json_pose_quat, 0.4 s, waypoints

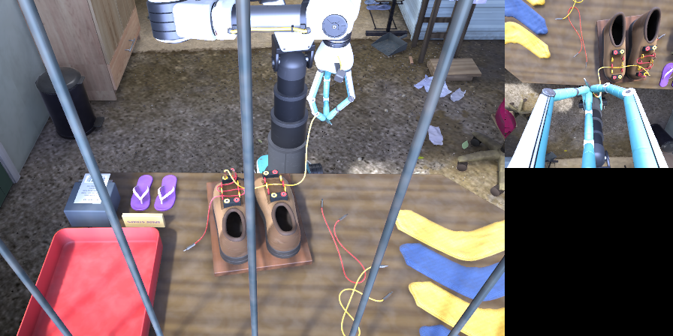R 476 -18 1130, 0 0 -100, -60 -80 0, 1, tips 0 -5 199, 8 5 199, -5 3 199. Base. Camera 1298 -305 1835, -69 8 -72, 14 99 -2
{"arm": {"position": [0.476, -0.018, 1.130], "rotation": [0.002, -0.949, 0.316, 0.000], "gripper": 0.001, "thumb": [0.000, -0.005, 0.199], "index": [0.008, 0.005, 0.199], "middle": [-0.005, 0.003, 0.199]}, "base": [0.000, 0.000, 0.000]}

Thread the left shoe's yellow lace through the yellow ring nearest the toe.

{"arm": {"position": [0.464, -0.092, 1.217], "rotation": [0.002, -0.966, 0.257, 0.000], "gripper": 0.000, "thumb": [0.000, 0.000, 0.197], "index": [0.000, 0.000, 0.196], "middle": [0.002, -0.001, 0.195]}}
